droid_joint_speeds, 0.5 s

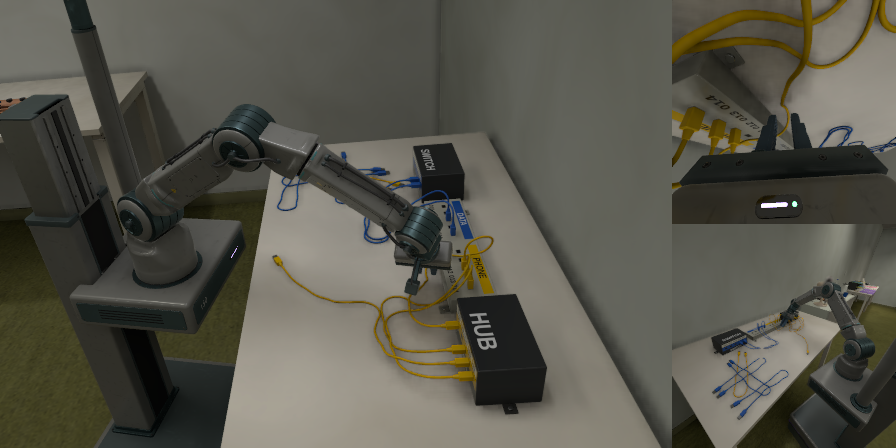R joints 19 49 14 77 27 62 -110, 672 17 46, 2 57 -82, -100 6 1, 20. Torso joints 408. Base. Camera 747 -990 816, -22 81 -54, 98 20 -8

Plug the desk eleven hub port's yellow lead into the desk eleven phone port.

[0.00, 0.03, 0.00, 0.02, 0.00, -0.04, -0.02, 0.82, 0.000, 0.000, 0.000, 0.000]
